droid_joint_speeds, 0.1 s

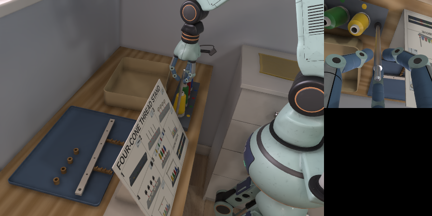R joints 18 12 119 2 44 -95, 380 -122 246, 0 0 -100, 25 97 0, 18, tips 0 -17 147, 14 8 147, -15 9 146. Torso joints 305. Base. Camera 291 730 751, 14 -78 -61, -96 -25 10

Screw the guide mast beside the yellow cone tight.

[0.00, 0.00, 0.00, 0.00, 0.00, -2.06, 0.88, 0.000, 0.000, 0.000, 0.000, 0.000, 0.000, 0.000, 0.000, 0.000, 0.000, 0.000, 0.000, 0.00]
